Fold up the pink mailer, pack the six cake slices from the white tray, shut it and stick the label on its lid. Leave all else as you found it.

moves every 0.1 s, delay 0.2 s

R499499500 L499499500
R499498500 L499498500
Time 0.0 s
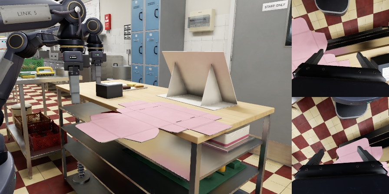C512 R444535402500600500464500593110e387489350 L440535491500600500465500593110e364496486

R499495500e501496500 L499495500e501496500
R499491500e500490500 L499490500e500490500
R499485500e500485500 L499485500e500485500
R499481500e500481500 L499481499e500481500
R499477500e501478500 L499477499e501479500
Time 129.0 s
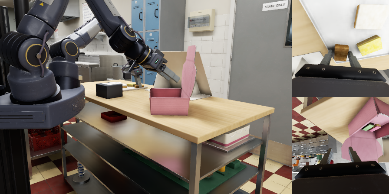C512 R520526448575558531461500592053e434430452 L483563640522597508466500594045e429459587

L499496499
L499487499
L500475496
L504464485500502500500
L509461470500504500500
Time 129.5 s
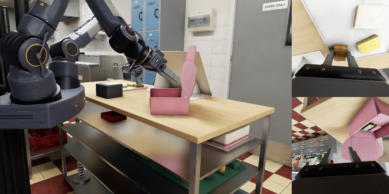C512 R520526448575558531461501592053e434430452 L483560640522597508466500594041e428459587

L515470453500506500500
L519482441500507500500
L522489434500508500500
L521490435500508500500
L521490434499509500500
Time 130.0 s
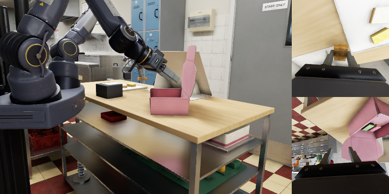C512 R520526448575558531461500592053e434430452 L490547620523597506475500597041e426445577

L521490435499508500500
L522490434500508500500
L522490434500508500500
L522490434500509500500e508493483
L521490434500508500500
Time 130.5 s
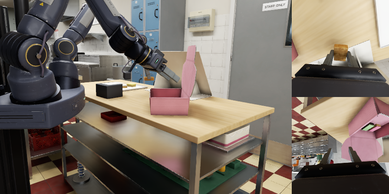C512 R520526448575558531461500592053e434430452 L501542586524597503489500599041e428437565

L518491434500507500500
L515493432499505500500
L510496431499503500500
L506499430
L504499429
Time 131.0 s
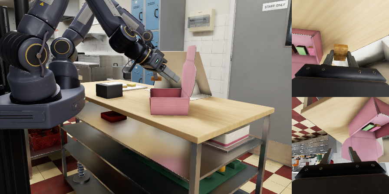C512 R520526448575558531461500592053e434430452 L510538552524597500501500600041e433433554

L504499429
L503499430
L503500430
L503500431
L504502431
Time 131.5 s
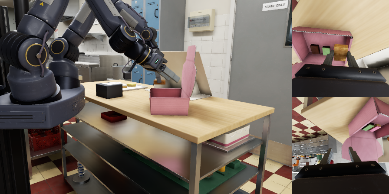C512 R520526448575558531461500592053e434430452 L512538517523597500502500600041e440432538

L504513438
L502528449
L500544469
L500550488
L499544499
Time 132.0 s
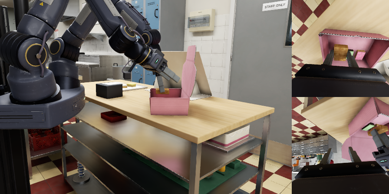C512 R520526448575558531461500592053e434430452 L513546486523597500501500600041e448436518

L499532502
L499516501
hold
hold
hold
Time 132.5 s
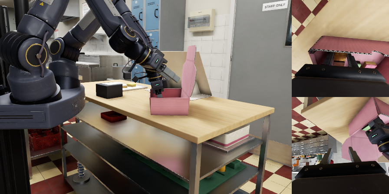C512 R520526448575558531461500592053e434430452 L513563485523597500502500600041e456445510

hold
hold
L499499501
hold
hold
hold
L499500500500500500512
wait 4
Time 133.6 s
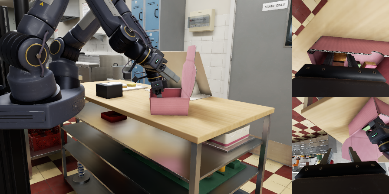C512 R520526448575558531461500592053e434430452 L513564485523597499502500600041e457445510

hold
L499493501
L499481500
L499466500
L499452500
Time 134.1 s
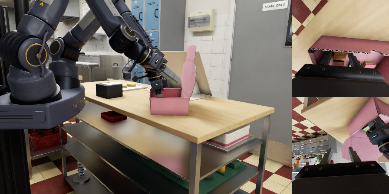C512 R521526448575558531461500592053e434430452 L513562485523597499502500600053e456445510

L500450513
L500460534
L499477554
L500489565
L500497570
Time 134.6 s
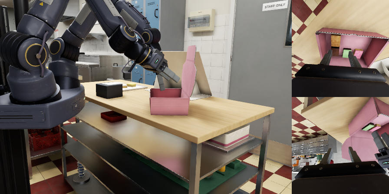C512 R520526447575558532461500592053e434430452 L514541494524597499502500600053e447435520

L499500570
L499500568
L499500570
L497500567501501500500
L493499568501503499500
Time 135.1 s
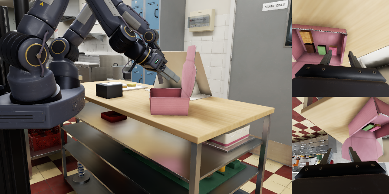C512 R520526448575558531461500592053e434430452 L514540529523597499502501600053e441433540

L484500566500508499500
L473501562500514500500
L464503559500518500500
L461503557501521500500
L461503556501521500500
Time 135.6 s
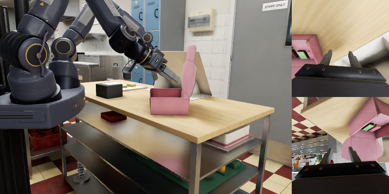C512 R520526448575558531461500592053e434430452 L507541563523597496516500599053e433435558

L461502556500521500500
L460503557500521500500
L460503557500521500500
L460503556500521500500
L460503557500521500500
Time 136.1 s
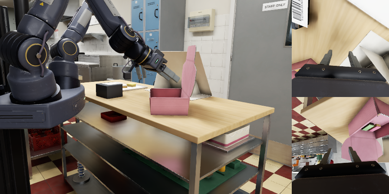C512 R520526448575558531461500592053e434430452 L488543592521597488550500586053e419438572

L461503556501520500500
L461503556501520500500
L460503557501521500500
L460503556500521500500
L464506551500519500500
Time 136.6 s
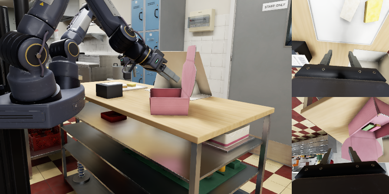C512 R520526448575558531461500592053e434430452 L468544622515597481578500563053e413446584

L470511542500516500500
L479517528501511500500
L490521513501505500500
L497518503
L499511500
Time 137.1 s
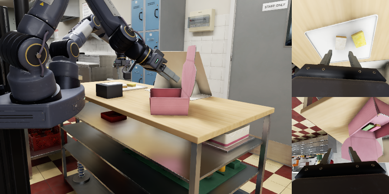C512 R520526448575558531461501592053e434430452 L454550644510597477592500539053e410461595

hold
hold
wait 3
L499499498
hold
L499499498
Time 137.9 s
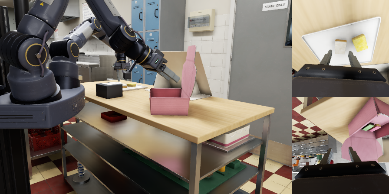C512 R520526448575558531461500592053e434430452 L454555645509597478592500539053e411464597

hold
hold
L499508499
L499519499
L499525499500501500500
L499521499
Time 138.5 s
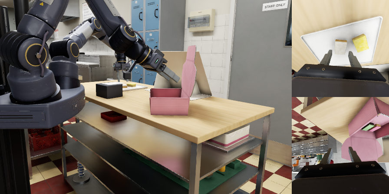C512 R520526448575558531461500592053e434430452 L454557644509597478592500539053e411464597

L499513499
hold
hold
hold
L500498499500500500485
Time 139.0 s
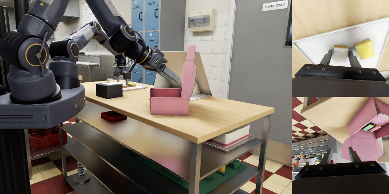C512 R520526448575558531461500592053e434430452 L454565644509597478592500538053e412469599

hold
L499499499
hold
hold
hold
L499493499
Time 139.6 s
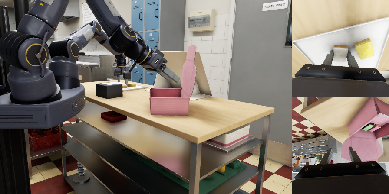C512 R520526448575558531461500592053e434430452 L454565644509597478592500538041e412469599

L499481499
L503468494500498500500
L508460485500495500500
L516462470500489500500
L525474454500483500500
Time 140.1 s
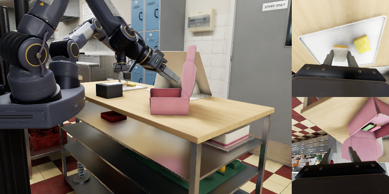C512 R520526448575558531461501592053e434430452 L455556643509597478592500540041e411465597

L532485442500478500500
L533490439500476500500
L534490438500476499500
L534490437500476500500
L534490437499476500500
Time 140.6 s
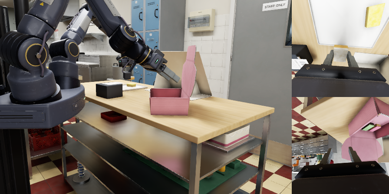C512 R521526448575558531461500592053e434430452 L468546618516597483573500569041e412446584

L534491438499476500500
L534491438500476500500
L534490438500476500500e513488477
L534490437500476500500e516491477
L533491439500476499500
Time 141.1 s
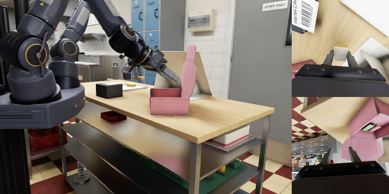C512 R520526448575558531461501592053e434430452 L486542586522597491538500592040e416435570

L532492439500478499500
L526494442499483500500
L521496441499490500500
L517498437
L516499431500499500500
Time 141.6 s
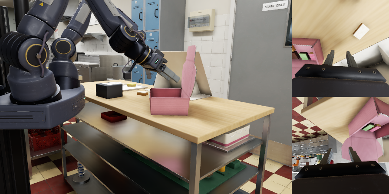C512 R521526448575558531461500592053e434430452 L501539555523597499504500600038e426431557

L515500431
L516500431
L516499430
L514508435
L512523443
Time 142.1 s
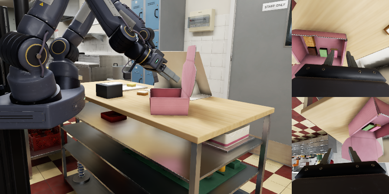C512 R520526448575558531461500592053e434430452 L509539521523597500502500600038e437431543

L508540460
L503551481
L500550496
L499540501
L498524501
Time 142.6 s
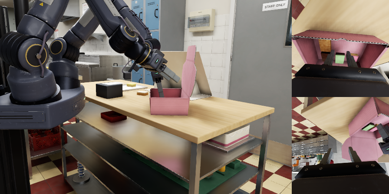C512 R521526448575558531461500592053e434430452 L514556500523597500502500600038e452439525

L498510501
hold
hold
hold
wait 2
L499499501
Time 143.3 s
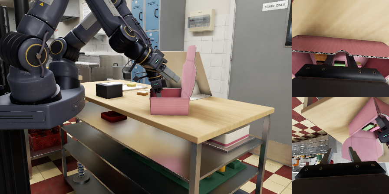C512 R520526448575558531461500592053e434430452 L514565500523597500502500600038e457445522

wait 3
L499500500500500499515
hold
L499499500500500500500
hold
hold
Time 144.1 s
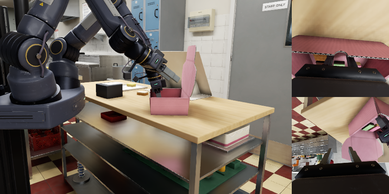C512 R520526448575558531461500592053e434430452 L513565501524597500502500600038e457445522

hold
L499493500
L499481500
L499463499
L499448500
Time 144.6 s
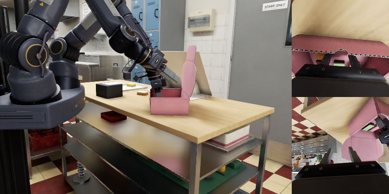C512 R521526448575558531461500592053e434430452 L514563501524597500502500600053e457445522

L496448513500502500500
L490461535500506500500
L484477556500510500500
L480491567500512500500
L479499569500512500500
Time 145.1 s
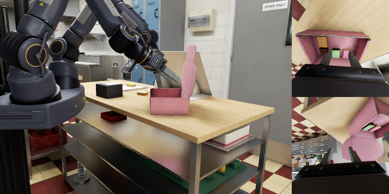C512 R520526447575558532461500592053e434430452 L511541510524597498508500600053e444434533

L479502570500513501500
L479501570500513500500
L479501572501513500500
L479501569501513500500
L479502571501513500500
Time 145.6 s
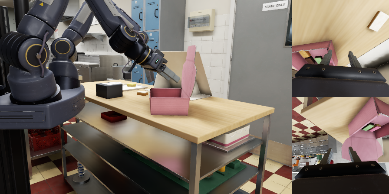C512 R520526448575558531461500592053e434430452 L502541546523597492529500596053e430433556

L481508563500511500500
L484519551500509500500
L490528532500507500500
L495530516
L498522503
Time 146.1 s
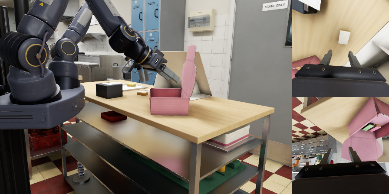C512 R520526448575558531461500592053e434430452 L493547577521597488547500588053e422437570

L499510499e504506505
Le501503503
L499499499
hold
hold
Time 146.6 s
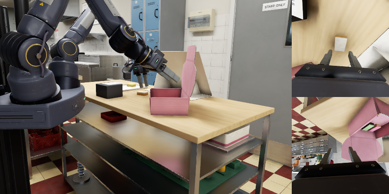C512 R520526448575558531461500592053e434430452 L493555579521597488549500587053e425443575

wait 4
L499499498
hold
hold
hold
L495509501500502500500
L490520502500504500500
L490527502
L495525500
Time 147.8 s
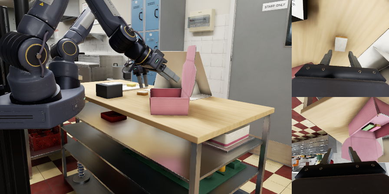C512 R520526448575558531461500592053e434430452 L492556579521597488550500587053e425443575

L498515499
L499505499
hold
hold
L499499499501500500485
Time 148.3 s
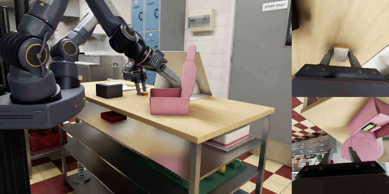C512 R521526448575558531461500592053e434430452 L490566580520597487552500586053e428448579

hold
hold
hold
hold
hold
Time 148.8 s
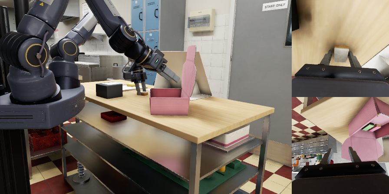C512 R520526448575558531461500592053e434430452 L490566580520597488552500586046e428448578

L500497499
L500486499
L500472498
L504459492500497500500
L512455483500493500500
L525460467500484500500
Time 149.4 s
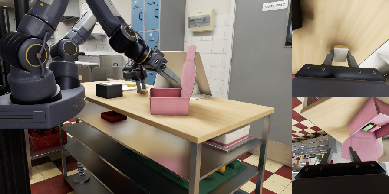C512 R521526448575558531461500592053e434430452 L490561580521597488552499586041e426445577

L535469453500476500500
L541475444500471500500
L539479444500473500500
L529485445500480499500
L520490443500487499500
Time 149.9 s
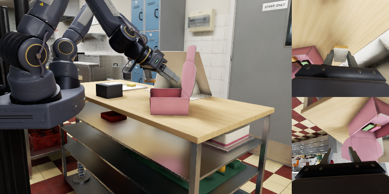C512 R521526448575558531461500592053e434430452 L503543562523597495523500597041e429435562

L510495439
L506498430499498500500
L503499425
L502502427
L502513431e522507464
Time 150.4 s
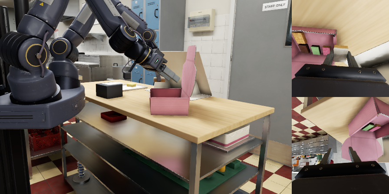C512 R520526448575558531461500592053e434430452 L513538531524597500503500600041e438433545

L502527442e527514465
L500545464e530521471
L499554486e530525478
L498549499e526524485
L499535502e519519490
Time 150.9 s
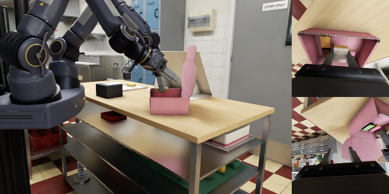C512 R520526448575558531461500592053e434430452 L514549501524597500502500600041e449437527

L499517501e510510495
Le504504499
hold
L499499500
hold
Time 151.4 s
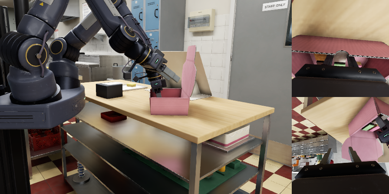C512 R520526448575558531461500592053e434430452 L514565500524597499502500600041e457445522

hold
L499500501
hold
hold
hold
L499499500500499500514
L499499500500499500512
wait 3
